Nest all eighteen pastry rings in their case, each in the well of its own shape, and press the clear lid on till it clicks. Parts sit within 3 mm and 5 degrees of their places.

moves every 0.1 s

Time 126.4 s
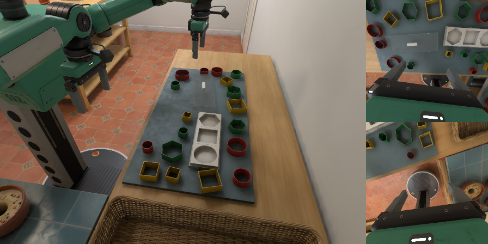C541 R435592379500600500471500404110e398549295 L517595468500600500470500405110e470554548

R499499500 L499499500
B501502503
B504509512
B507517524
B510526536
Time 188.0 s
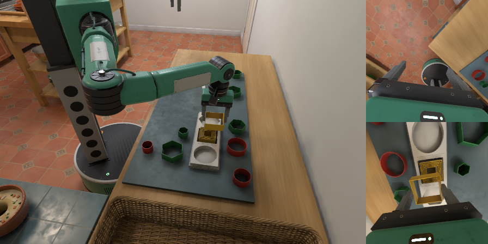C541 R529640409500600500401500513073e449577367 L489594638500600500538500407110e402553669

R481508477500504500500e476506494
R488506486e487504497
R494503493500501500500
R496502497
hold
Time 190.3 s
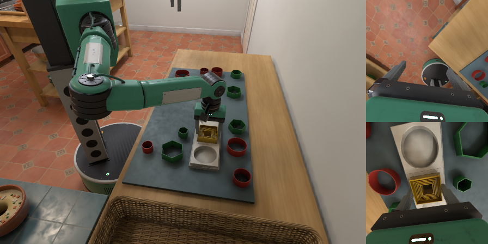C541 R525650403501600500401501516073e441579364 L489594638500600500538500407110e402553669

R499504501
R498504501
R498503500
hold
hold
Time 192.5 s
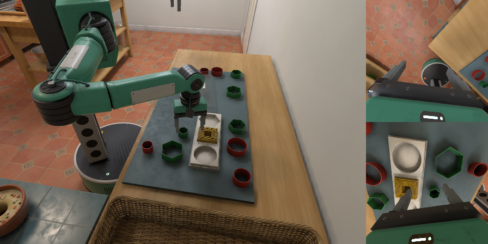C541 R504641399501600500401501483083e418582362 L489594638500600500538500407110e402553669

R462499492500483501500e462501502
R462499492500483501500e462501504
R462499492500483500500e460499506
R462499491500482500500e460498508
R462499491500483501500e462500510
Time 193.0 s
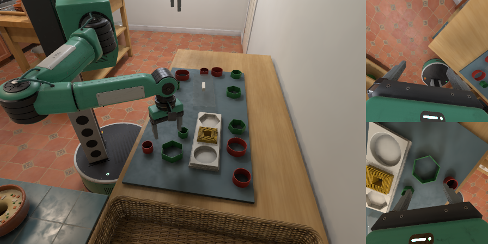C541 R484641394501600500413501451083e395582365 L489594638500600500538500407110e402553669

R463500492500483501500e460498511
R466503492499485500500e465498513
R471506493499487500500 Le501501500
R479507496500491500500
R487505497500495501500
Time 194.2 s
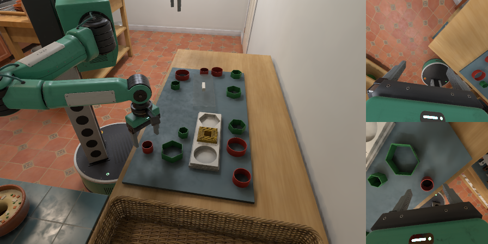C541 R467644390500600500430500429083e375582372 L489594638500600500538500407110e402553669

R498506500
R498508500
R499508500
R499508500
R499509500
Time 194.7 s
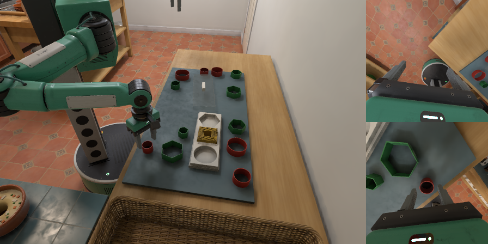C541 R466649390500600500430500429056e376582372 L489594638500600500538500407110e402553669

R499510500
R499510500
R499508500
R499506500
hold
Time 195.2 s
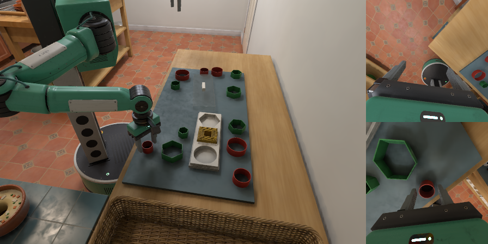C541 R466654390500600500430500429056e376582371 L489594638500600500538500407110e402553669

hold
hold
R499499500500501500480
hold
hold
hold
hold
R499500500500500500493
R499500500500500500504
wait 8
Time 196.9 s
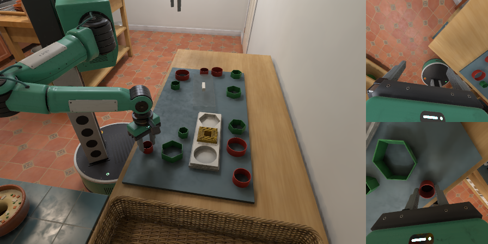C541 R466654390500600500429500429041e377582371 L489594638500600500538500407110e402553669

R500493500500499499500e498503501
R500485500e497500501
R499477501e498497501
R500473500e500494500
R507475499e507494496
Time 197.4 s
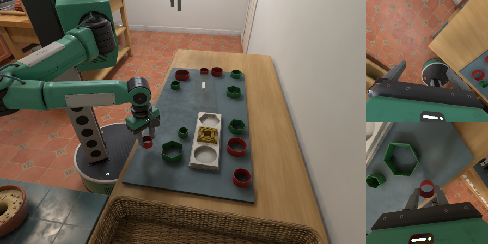C541 R467645390501600500430500429041e375581372 L489594638500600500538500407110e402553669

R514480497e517499493
R526486495
R536492493
R542497492e543499485
R545498491e548502488
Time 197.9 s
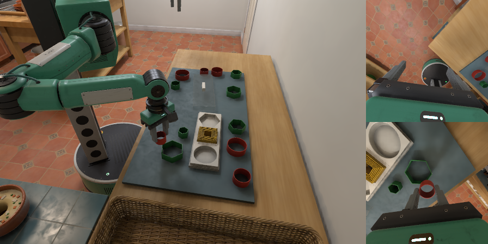C541 R482639387500600500430500429041e391580366 L489595638500600500538500407110e402553669

R546499491e548502490
R546499491e546498492
R545500491e546500495
R545499491e544497497
R540504492e542498500
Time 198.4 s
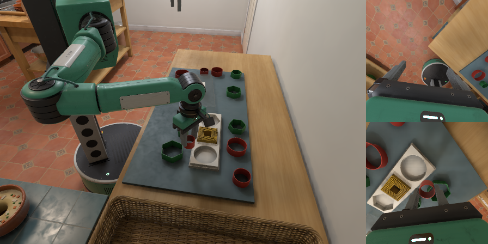C541 R508639382500600500430500429041e417580362 L489594638500600500538500407110e402553669

R534509493e536498501
R524509495e524497501
R513507497e514500501
R506502499e509500501
R502500500
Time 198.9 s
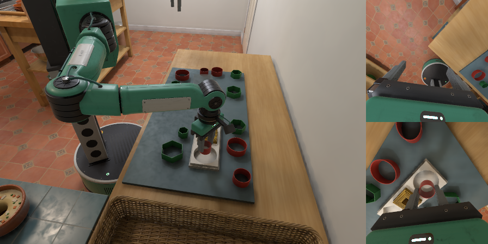C541 R520643379500600500430500429041e428579362 L489594638500600500538500407110e402553669

hold
hold
R499499500
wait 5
R499498501
hold
R499498501
hold
hold
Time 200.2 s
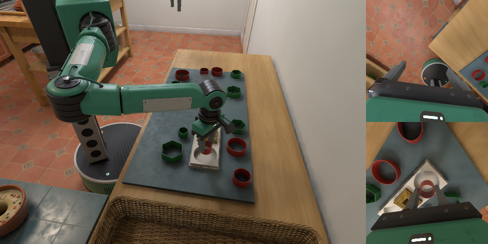C541 R521643379500600500430500429041e429579362 L489594638500600500538500407110e402553669

hold
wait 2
R499503501
R499508501501500501500
R499514500
R499519500
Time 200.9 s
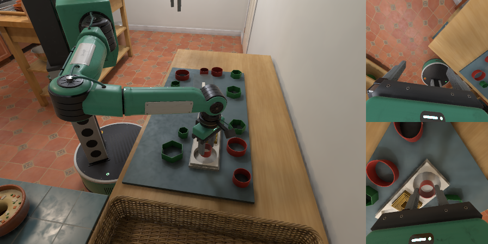C541 R521648379499600501430500429041e430579363 L489594638500600500538500407110e402553669

R498516501
R498510501
R499505501
R499503500
hold
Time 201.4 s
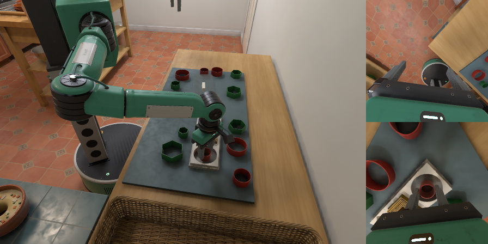C541 R521653380500600501430500429041e431578363 L489594638500600500538500407110e402553669

hold
R499499500500500500523
hold
hold
R499499501
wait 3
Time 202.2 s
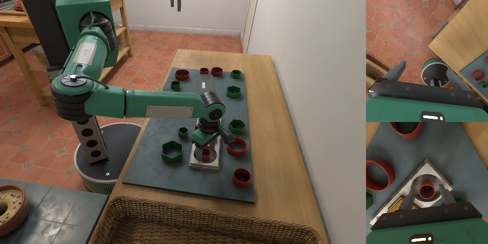C541 R521653380499600501430500429064e431578363 L489594638500600500538500407110e402553669

R499491500
R499483502e498504500
R499479509
R500479518
R502481531
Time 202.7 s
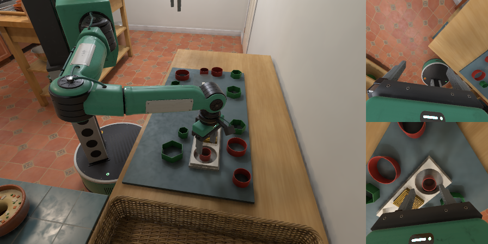C541 R521645383499600501430500429064e431579363 L489594638500600500538500407110e402553669

R503483543
R503490550
R503496553500500499500e524500505
R503499555e528501506
R503499555
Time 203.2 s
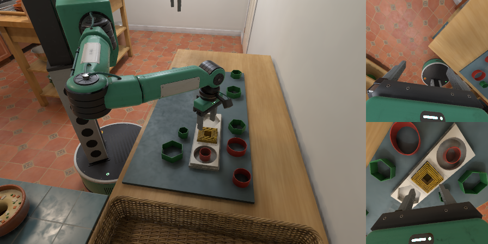C541 R523641410500600500430500429064e441578365 L489594638500600500538500407110e402553669

R503499555
R503498555
R503499555
R503499555
R503499555
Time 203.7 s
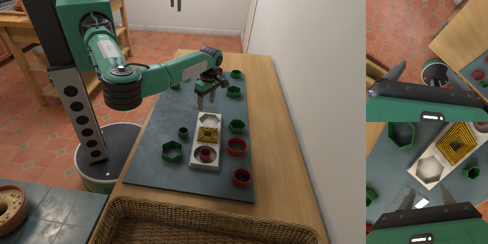C541 R525641440500600500430500429064e462576372 L489594638500600500538500407110e402553669

R503499554500500500500e544496524
R503499554e544494528 Le500499500
R503499555e544496531
R503499555e542497534
R503499555e541497537
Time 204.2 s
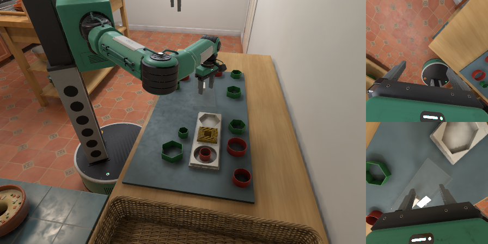C541 R527641470500600500430500429064e485574387 L489594638500600500538500407110e402553669

R503498554e539496541
R503499555
R503499554
R503499554
R502499554500500499500
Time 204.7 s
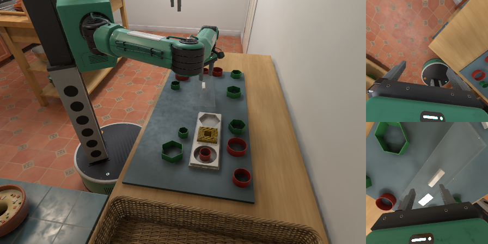C541 R529641500499600500430499429064e504573411 L489594638500600500538500407110e402553669

R502499554
R503499554e522498552
R503500553
R503502548
R502505541
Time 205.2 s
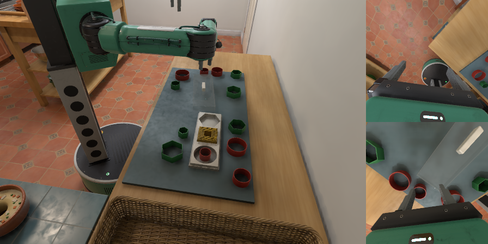C541 R531641529500600499430499429064e516573438 L489595638500600500538500407110e402553670

R501506528
R500506517
R500503506
R500500501
hold
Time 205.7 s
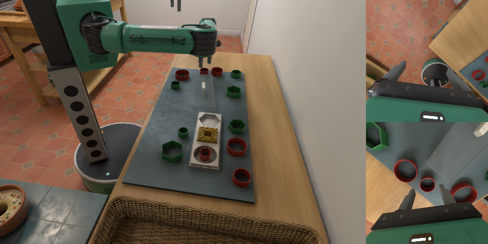C541 R532644538500600499430500429064e517575447 L489594638500600500538500407110e402553670

hold
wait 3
R500499498
hold
R499500498
hold
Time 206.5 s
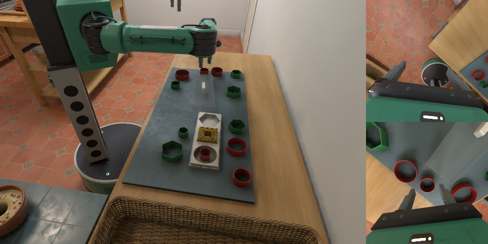C541 R532644538500600500430500429064e517575447 L489594638500600500538500407110e402553670

hold
R499505499
R498512499
R498516500
R498516500
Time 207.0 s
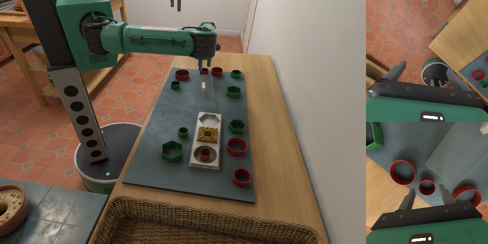C541 R531650538500600500430500429064e517577447 L489594638500600500538500407110e402553670

R498513499
R499509499
hold
R499501499
hold
hold
